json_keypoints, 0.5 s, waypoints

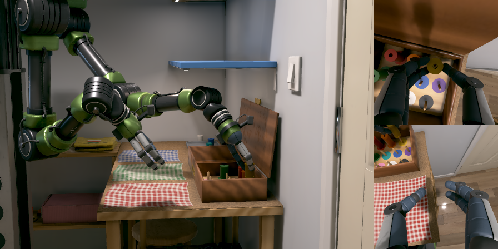R 394 -359 145, 61 -4 -79, -8 -100 -1, 38, tips 0 -29 146, 12 27 146, -12 27 147. L 668 -235 95, 49 8 -87, 15 -99 0, 21, tips 0 19 145, 12 -19 147, -12 -18 147. Base. Camera 383 -1587 410, 7 99 -14, 100 -8 -1
{"right": {"points": [320.6, -354.3, 239.2, 396.5, -330.5, 144.7, 391.8, -388.5, 144.3], "thumb": [0.0, -28.6, 145.8], "index": [11.5, 26.6, 146.4], "middle": [-11.5, 27.0, 146.9]}, "left": {"points": [608.5, -243.7, 198.7, 670.6, -254.9, 94.7, 664.6, -214.4, 94.7], "thumb": [0.0, 19.3, 144.9], "index": [11.5, -19.4, 146.5], "middle": [-11.5, -18.2, 146.7]}, "base": [0.0, 0.0, 0.000]}

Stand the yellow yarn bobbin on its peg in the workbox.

{"right": {"points": [320.4, -353.0, 239.2, 396.6, -330.0, 144.8, 391.7, -388.0, 144.6], "index": [11.5, 26.2, 146.4], "middle": [-11.5, 27.6, 146.8]}, "left": {"points": [608.3, -243.6, 183.4, 669.5, -248.2, 79.4, 665.5, -221.1, 79.5], "thumb": [0.0, 9.7, 142.3], "index": [11.5, -10.3, 143.6], "middle": [-11.5, -9.4, 143.8]}, "base": [-0.2, 0.5, 0.000]}
